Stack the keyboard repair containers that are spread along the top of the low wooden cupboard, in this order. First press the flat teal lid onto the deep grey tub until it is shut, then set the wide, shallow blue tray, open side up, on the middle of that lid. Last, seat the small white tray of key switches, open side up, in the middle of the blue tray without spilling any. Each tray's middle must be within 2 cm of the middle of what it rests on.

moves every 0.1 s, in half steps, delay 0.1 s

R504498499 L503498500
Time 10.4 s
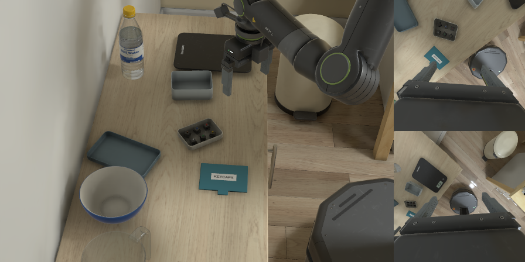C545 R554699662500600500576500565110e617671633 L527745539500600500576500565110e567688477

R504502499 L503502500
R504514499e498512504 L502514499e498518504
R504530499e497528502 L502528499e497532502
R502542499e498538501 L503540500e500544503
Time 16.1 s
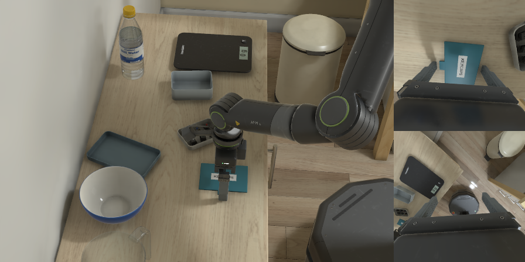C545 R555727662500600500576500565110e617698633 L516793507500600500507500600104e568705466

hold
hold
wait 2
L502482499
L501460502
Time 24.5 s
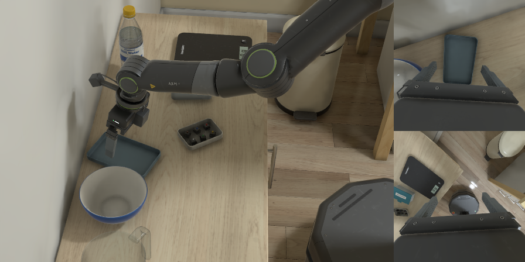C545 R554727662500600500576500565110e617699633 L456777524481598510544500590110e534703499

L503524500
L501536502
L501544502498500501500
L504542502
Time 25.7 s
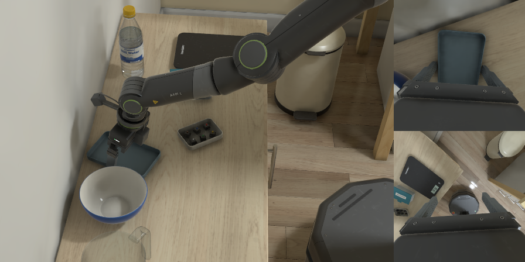C545 R554727662500600500576500565110e617699633 L455792524481598509545500589110e532706512

hold
hold
hold
hold
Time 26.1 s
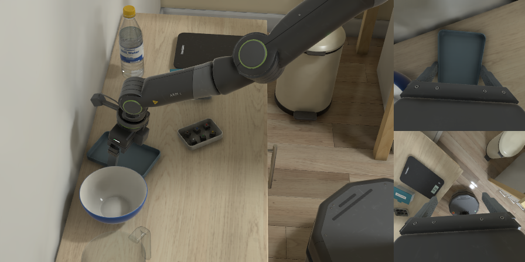C545 R554727662500600500576500565110e617699633 L455792524481598509545500589100e532706512

hold
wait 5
L504474499
L506452501
L510426508501498502500
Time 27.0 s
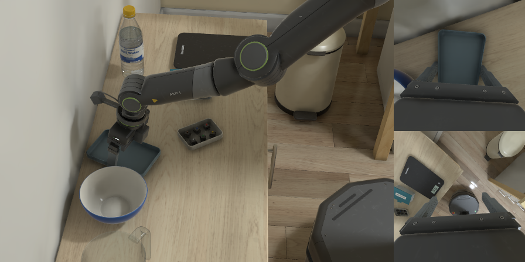C545 R554727662500600500576500565110e617699633 L455789524481598509545500589099e532706510

L519410521500496500500
L535422546500488500500
L548446571502482499500
L558474586502478499500
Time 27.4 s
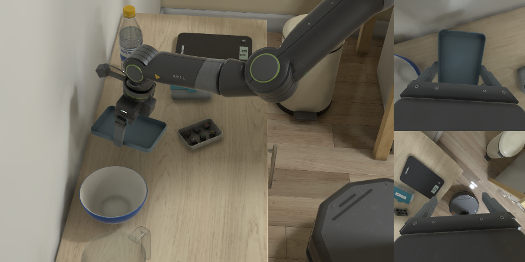C545 R554727661500600500576500565110e617699633 L459775529480598508541501591099e536704497

L560492592500476500500
L560502592500474500500
L562502591502476499500
L563502593502476499500
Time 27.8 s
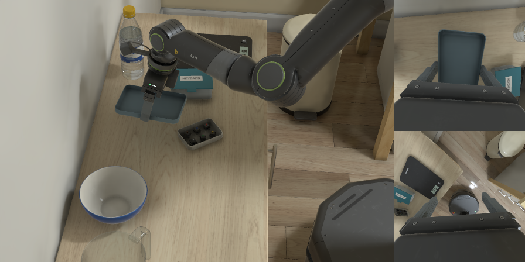C545 R554727662500600500576500565110e617698633 L473772551479598504521501598099e541711501

L561502589500476500500
L558500586500478500500
L555500578500480500500
L541500559500484500500
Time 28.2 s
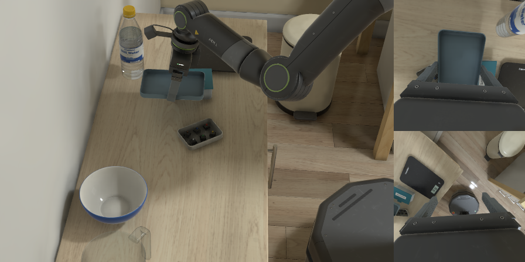C545 R554727662500600500576500565110e617698633 L486773571479598501504500600099e547721515

L527500538500490500500
L513498518
L506498505500498500500
L504498499
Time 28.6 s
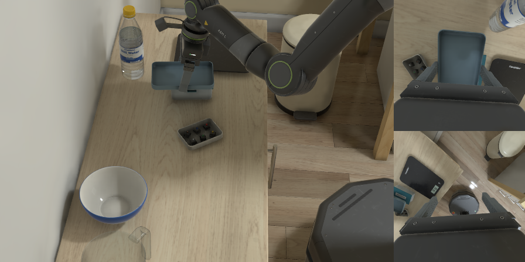C545 R554727662500600500576500565110e617698633 L490773578479598499497500600099e551725524

hold
hold
L503498500
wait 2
L502498499
L500500500
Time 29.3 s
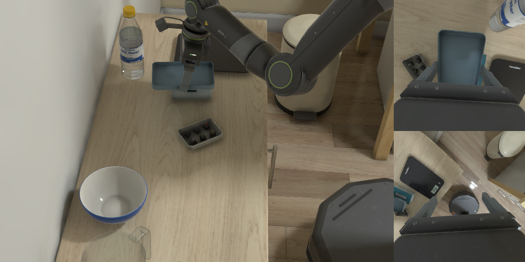C545 R554727662500600500576500565110e617698633 L490773578479598499497500600099e551725524

hold
hold
hold
L510500510
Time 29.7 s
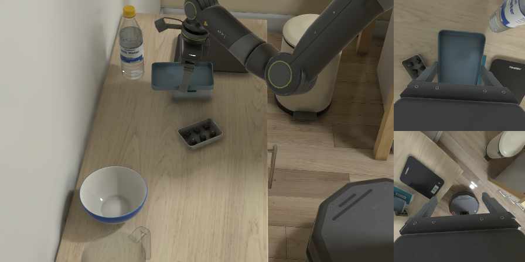C545 R554727662500600500576500565110e617698633 L490774578479598499497500600099e551725524

L518504522
L524510534501498502500
L526514540
L520518532
